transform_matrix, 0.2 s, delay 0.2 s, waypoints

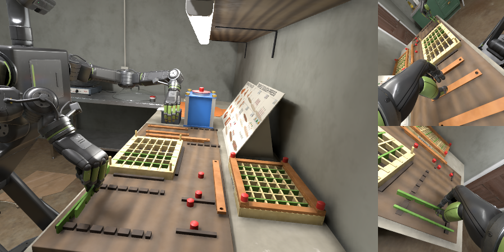R 408 -316 915, 0 0 -100, 100 -6 0, 0, tips 15 39 124, 17 54 126, 6 44 64, -10 41 57, -22 41 52. L 490 298 937, 1 0 -100, -1 100 0, 17, tips 15 -31 124, 21 -63 126, 5 -63 126, -13 -63 121, -27 -66 109. Base. Camera 658 -793 1232, -6 96 -28, 99 8 7
right matrix: 0.057 0.998 0.000 0.408 0.998 -0.057 0.001 -0.316 0.001 0.000 -1.000 0.915; gripper: 0.000; thumb: 0.015 0.039 0.124; index: 0.017 0.054 0.126; middle: 0.006 0.044 0.064; ring: -0.010 0.041 0.057; little: -0.022 0.041 0.052
left matrix: -1.000 -0.010 0.005 0.490 -0.010 1.000 -0.005 0.298 -0.005 -0.005 -1.000 0.937; gripper: 0.017; thumb: 0.015 -0.031 0.124; index: 0.021 -0.063 0.126; middle: 0.005 -0.063 0.126; ring: -0.013 -0.063 0.121; little: -0.027 -0.066 0.109
base: 0.000 0.000 0.000

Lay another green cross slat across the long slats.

right matrix: -0.084 0.996 0.003 0.416 0.996 0.084 -0.003 -0.282 -0.003 0.003 -1.000 0.944; thumb: 0.016 0.050 0.121; index: 0.019 0.042 0.121; middle: 0.006 0.044 0.063; little: -0.021 0.041 0.052
left matrix: -1.000 -0.016 0.005 0.490 -0.016 1.000 -0.006 0.299 -0.005 -0.006 -1.000 0.937; middle: 0.005 -0.063 0.125; little: -0.027 -0.065 0.109
